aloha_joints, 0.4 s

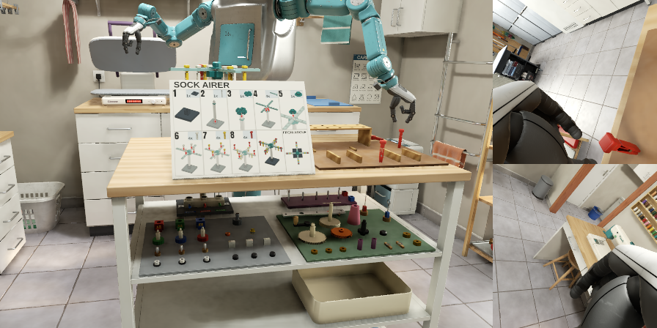R joints -15 64 30 128 61 -77 23, 377 -421 1235, 5 0 -100, 100 0 5, 27, tips 15 18 124, 15 76 125, 6 44 75. L joints 61 95 -127 72 64 -43 113, 48 761 1000, -20 -7 -98, 33 -95 0, 16, tips 15 -25 124, 15 -69 125, 6 -43 74. Torso joints 537. Base. Camera 1550 1126 1208, -78 -57 -27, -59 80 2
[1.063, 1.655, -2.213, 1.262, 1.122, -0.743, 1.967, 0.17, 0.015, -0.025, 0.124, 0.015, -0.069, 0.125, 0.006, -0.043, 0.074, -0.270, 1.123, 0.519, 2.230, 1.056, -1.337, 0.400, 0.28, 0.015, 0.018, 0.124, 0.015, 0.076, 0.125, 0.006, 0.044, 0.075, 0.537, 0.000, 0.000, 0.000]

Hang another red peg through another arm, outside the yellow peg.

[1.050, 1.603, -2.235, 1.203, 1.170, -0.719, 1.979, 0.17, 0.015, -0.024, 0.124, 0.015, -0.069, 0.125, 0.006, -0.043, 0.074, -0.268, 1.126, 0.515, 2.229, 1.056, -1.336, 0.402, 0.28, 0.015, 0.017, 0.124, 0.015, 0.076, 0.125, 0.006, 0.044, 0.075, 0.537, 0.000, 0.000, 0.000]
